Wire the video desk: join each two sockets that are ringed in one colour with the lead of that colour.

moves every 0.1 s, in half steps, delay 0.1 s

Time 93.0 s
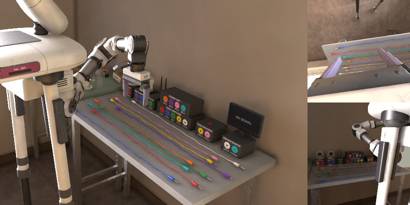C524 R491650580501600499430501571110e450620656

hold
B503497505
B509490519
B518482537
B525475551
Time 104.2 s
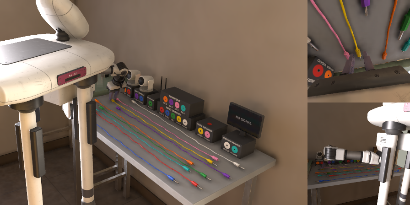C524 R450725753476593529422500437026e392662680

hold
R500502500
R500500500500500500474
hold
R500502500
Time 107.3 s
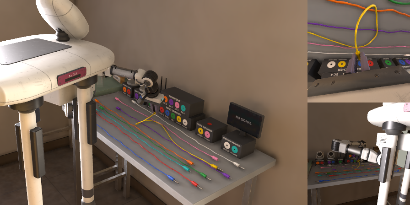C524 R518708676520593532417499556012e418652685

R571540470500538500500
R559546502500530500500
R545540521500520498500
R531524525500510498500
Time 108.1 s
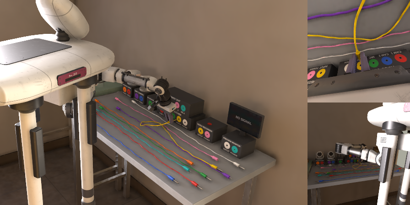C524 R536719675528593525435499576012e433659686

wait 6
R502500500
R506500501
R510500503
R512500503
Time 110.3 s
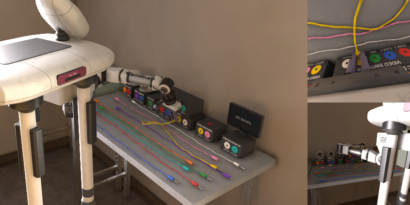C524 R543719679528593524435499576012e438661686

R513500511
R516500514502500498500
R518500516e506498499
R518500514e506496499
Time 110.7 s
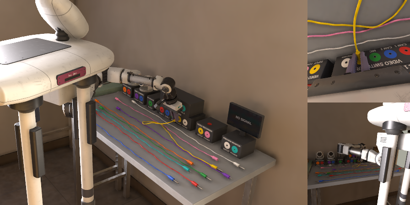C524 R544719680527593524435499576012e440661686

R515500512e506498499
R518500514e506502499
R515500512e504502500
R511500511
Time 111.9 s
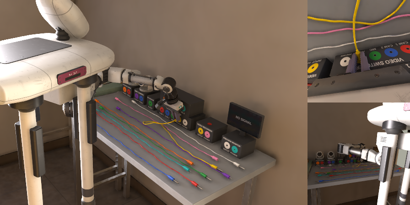C524 R545719681528593524435500576012e440661686

hold
hold
hold
hold
hold
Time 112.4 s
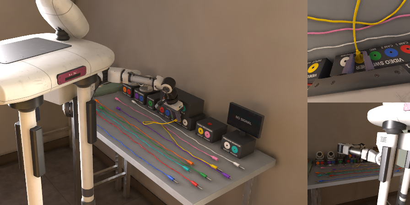C524 R545719681528593524435500576026e440661686

R493482495500500500474
R483462490
R459450490502500500500e462466500
R437450495e436466501
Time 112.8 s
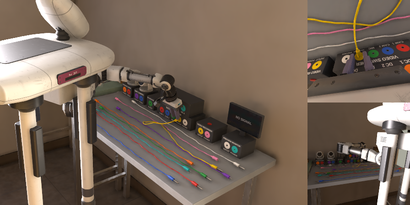C524 R541712679529593525435500576010e436657686

R415458509502500498500e409480500
R403472531502500498500e389494496
R406488557502500498500e388504490
R416498576502502498500e398512485
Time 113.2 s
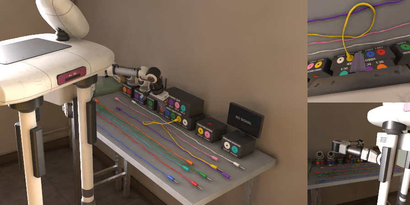C524 R524705683530592526435500576000e420654686

R425504589502502496500e409518482
R430504592502500496500e421520481
R432504594502500498500e431518479
R432506596504500498500e439518479
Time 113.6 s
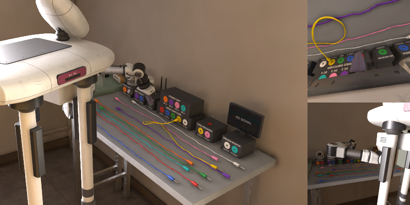C524 R508706703533590527436500577000e399658682

R432506596504500498500e443520478
R432504594504500498500e451516479
R432504594502500496500e462518482
R434508594502500496500e472522487
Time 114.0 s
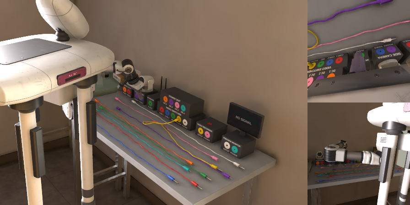C524 R493707723535589529436500577000e387662677

R446516593504500498500e483524492
R459524585504500498500e496526498
R484534570504500498500e511526507
R504540554504500498500
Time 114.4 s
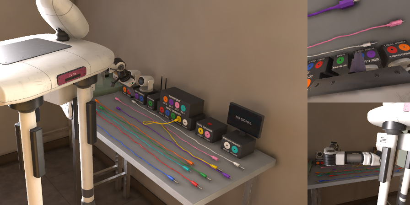C524 R482711743537588530437500577000e383667675

R514536535502498498500
R514524519
R509514509
R506508503
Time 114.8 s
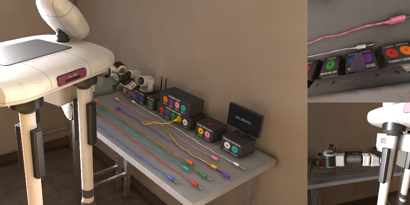C524 R484718749538587531436500577000e388672678

hold
hold
hold
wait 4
R509514511
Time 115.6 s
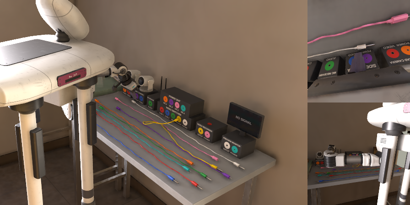C524 R485719750538587531436500577000e388672678

R516528520502502498500
R514534515
R505528506
R500518500
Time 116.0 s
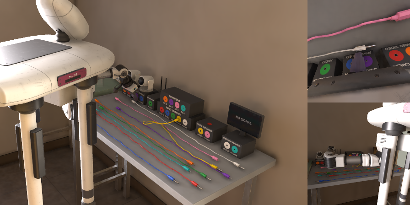C524 R487724752539587531437500577000e391676679

R498512500e500498500
R496508496
R493504493
R484502486
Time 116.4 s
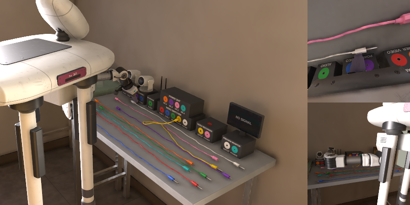C524 R486726752539586532437500577000e390676678

R478500480
R472498479
R473498479
R484498486
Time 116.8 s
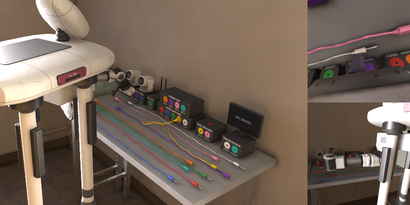C524 R482726748539586532437500577000e386677676

R496494496
R502482502
R504470504
R504466504e509476507
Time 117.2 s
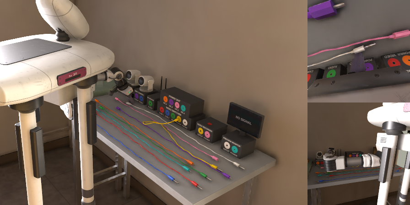C524 R480724747539586532437500577000e383676675

R504468504
hold
R500496500
hold
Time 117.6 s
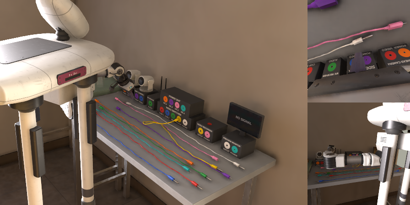C524 R481718747539586532437500577000e384673676

hold
hold
R498500500498490500526
R498500500498480500500
R496500500498470502500
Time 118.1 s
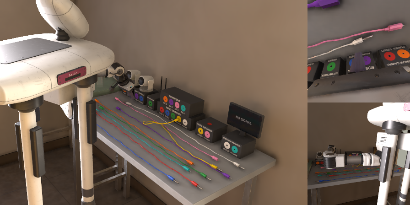C524 R481718747537587533433501574000e384672676

R494500501496460502500
R494500501496452500500e511476507
R494500499496448500500
R494500499494446501500
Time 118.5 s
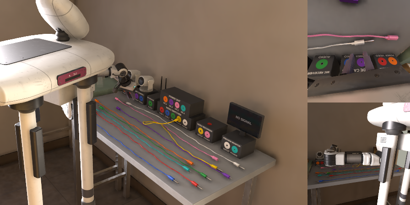C524 R479718747523588541411502546026e387668677

R492498499494446501500
R492500497494446501500
R492500497494446501500e534484514
R492500497494446501500
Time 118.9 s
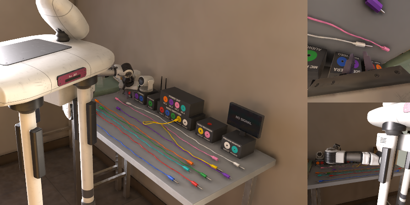C524 R478718747508590543401503512026e391667679

R492500497496446502500
R491502493496446502500
R493500495494446501500e535492510
R493500495494450501500
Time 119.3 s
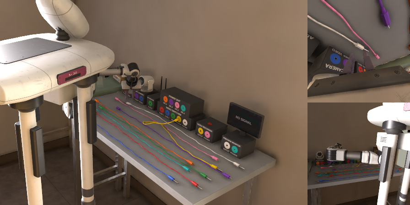C524 R476718746490591539404502471026e399665682

R493498495496456502500
R495498494498464500500
R498500496498472500500
R498500498498480500500
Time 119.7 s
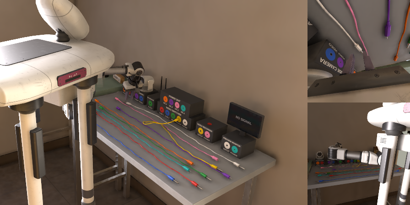C524 R475718745479593532418501443026e406665684

R500500498498488500500
R500500498498494500500
hold
hold
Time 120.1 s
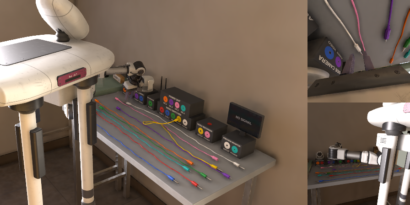C524 R475718744476593528423499437026e408665685

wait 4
R498496498502508500474
R494492497502518500500
R489488493502530500500e463484490
R489486489504538500500
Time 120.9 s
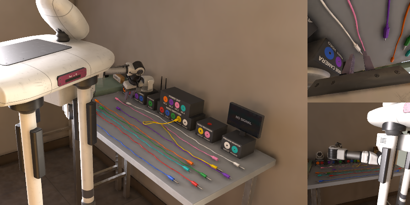C524 R474717744479593531417500444026e404664684

R487482487504546500500
R486482485504550500500
R486480485504552498500
R488482485504552498500e443492474
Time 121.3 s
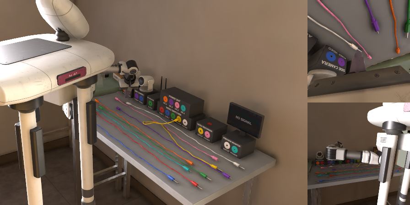C524 R471713741492591540403502476000e391662679

R493486489504552500500
R497494494504552500500
R504504500504552498500
R510510503504552498500e472520485
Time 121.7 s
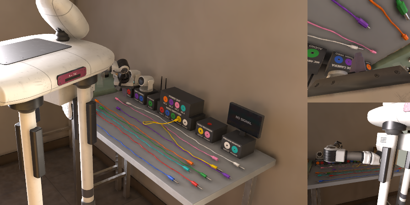C524 R470711739507590543401503511000e383662675

R515516506506552499500e483516490
R519522508506550499500
R519524510504548500500
R519518510504546500500
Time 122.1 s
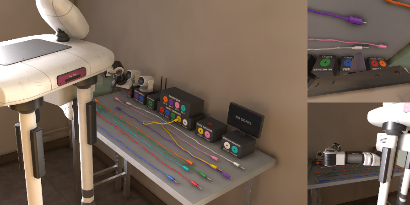C524 R473715741526588540414502551000e379669673

R517518508504540500500
R513516507504532500500
R509512505502524500500e502512500
R506506501502516500500e498502498
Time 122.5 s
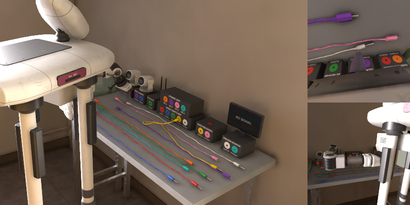C524 R476718742535587534430500571000e379673673

R504504502502508500500
R502504500500504500500
hold
hold
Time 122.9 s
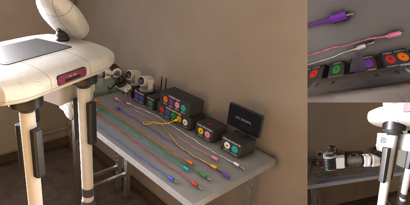C524 R477719743538587532436500577000e380673673

hold
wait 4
R509512511
R516524520500500498500
R514530515
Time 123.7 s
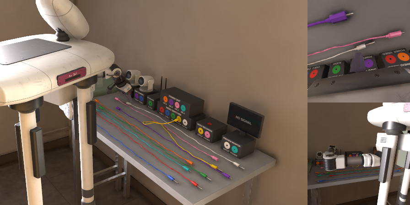C524 R478720743538587532436500577000e380674673

R505526506
R500518502
R500512500
R498506498
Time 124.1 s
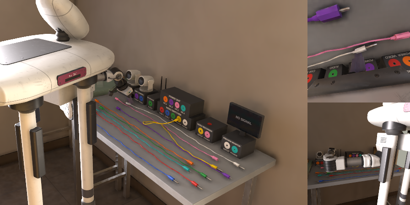C524 R480725745539587531436501577000e382677674

R493502495
R487500489
R485500488e483494490
R491498491
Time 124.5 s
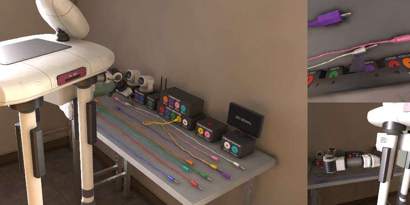C524 R478726744539587532436500577000e381678673

R498494496
R502482502
R504470504
R504466504
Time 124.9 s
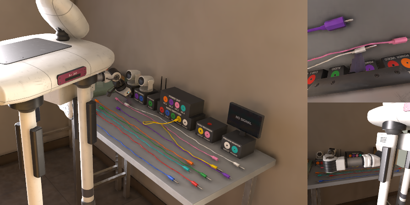C524 R477724743539587532436501577000e380676673

R502468504
R502480502
hold
hold
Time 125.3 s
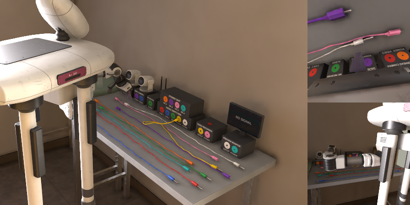C524 R478718744539587531436501577000e380674673

hold
hold
R498500502500490500526
R498500502498480500500
R498500500496472500500e507482505
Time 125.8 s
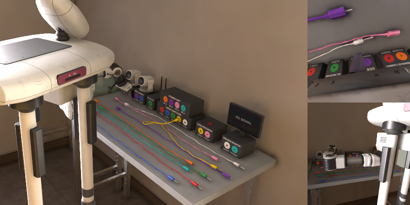C524 R478718744537587533432501574000e381674673

R496502500496462500500
R494500501496454500500
R492500501496450500500
R492500499496450500500e520482514
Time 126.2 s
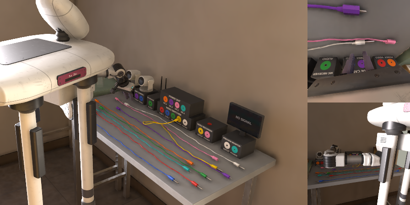C524 R477718744526588540414503551026e382670675

R494500499496448502500
R494500499494448503500
R494502499494448501500
R492500499496448500500e532490515
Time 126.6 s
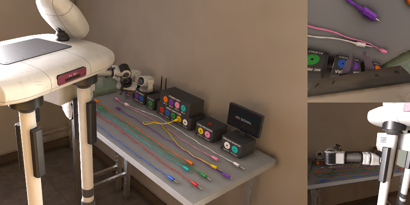C524 R476718744509590543401503514026e388667678

R494498497496448500500e534486514
R494498497496448500500
R494500497496448500500
R494500497496448500500
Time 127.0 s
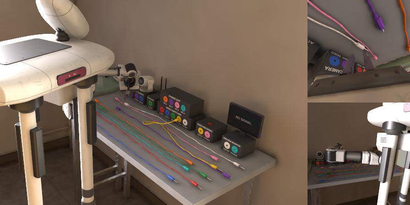C524 R474718743492591541403503475026e395666681

R495500494494450501500e538494512
R495500494494454501500
R496500496496458500500
R498500496498464500500
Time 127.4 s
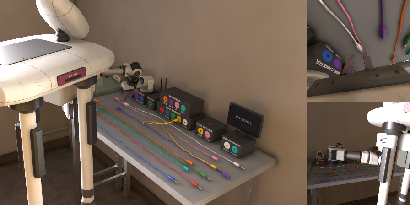C524 R473718742479592532418501442026e403665683

R498500496498472502500
R498500498498480502500
R498500498498488500500
hold
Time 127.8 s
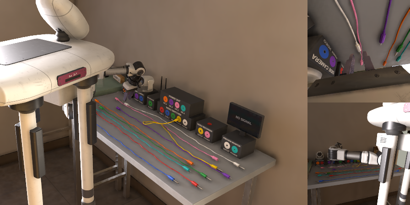C524 R472718741472593525432499427026e408666685

hold
hold
hold
hold
hold
hold
R500500500500500500490
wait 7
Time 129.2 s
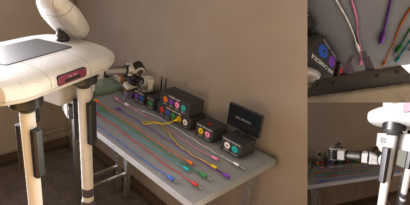C524 R472718741472593525432499427026e408666685

hold
hold
R502506500
R502514500502498500500
R502520498
